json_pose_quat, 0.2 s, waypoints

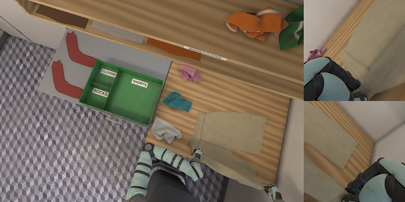R 415 -445 957, 0 0 -100, 100 -5 0, 0, tips 12 28 105, 18 39 105, 4 42 106. L 446 -19 875, 0 0 -100, -100 4 0, 1, tips 14 -30 105, 18 -44 106, 2 -43 105. Base. Camera 432 283 2073, 19 8 -98, 37 -93 0
{"right": {"position": [0.415, -0.445, 0.957], "rotation": [0.002, 0.724, 0.689, -0.001], "gripper": 0.000, "thumb": [0.012, 0.028, 0.105], "index": [0.018, 0.039, 0.105], "middle": [0.004, 0.042, 0.106]}, "left": {"position": [0.446, -0.019, 0.875], "rotation": [0.000, -0.693, 0.721, 0.001], "gripper": 0.001, "thumb": [0.014, -0.030, 0.105], "index": [0.018, -0.044, 0.106], "middle": [0.002, -0.043, 0.105]}, "base": [0.000, 0.000, 0.000]}

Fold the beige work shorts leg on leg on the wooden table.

{"right": {"position": [0.446, -0.442, 0.971], "rotation": [0.002, 0.715, 0.699, 0.001], "thumb": [0.017, 0.061, 0.089], "index": [0.014, 0.020, 0.093], "middle": [0.005, 0.030, 0.099]}, "left": {"position": [0.454, -0.018, 0.880], "rotation": [0.000, -0.700, 0.714, 0.000], "gripper": 0.000, "thumb": [0.017, -0.064, 0.088], "index": [0.015, -0.020, 0.093], "middle": [0.004, -0.035, 0.100]}}
